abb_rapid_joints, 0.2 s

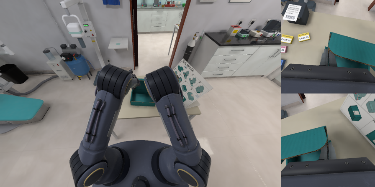R joints -47 58 -48 95 3 11 30, 615 -124 181, 58 -15 -80, -24 -97 0, 2. L joints -44 57 -36 91 -29 15 57, 626 68 182, 60 9 -80, 14 -99 0, 2. Torso joints 583. Base. Head 0 52. Camera 49 0 790, 62 0 -78, 0 -100 0
T_ROB_R: MoveAbsJ [-46.8,58.1,-48.2,95.4,3.4,11.1,29.7], vmax, fine, tool0;
T_ROB_R: g_MoveTo 2.2;
T_ROB_L: MoveAbsJ [-43.6,56.9,-36.5,90.7,-29.0,14.7,56.5], vmax, fine, tool0;
T_ROB_L: g_MoveTo 2.1;
Set_torso [582.9];
Set_base [0.0,0.0,0.0];
Set_head [-0.1,51.6];

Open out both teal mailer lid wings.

T_ROB_R: MoveAbsJ [-34.2,49.2,-35.0,98.3,-5.1,5.4,15.4], vmax, fine, tool0;
T_ROB_R: g_MoveTo 0.0;
T_ROB_L: MoveAbsJ [-31.5,50.2,-24.8,93.5,-36.5,9.4,42.6], vmax, fine, tool0;
T_ROB_L: g_MoveTo 0.0;
Set_base [0.0,0.1,0.0];
Set_head [0.0,51.6];
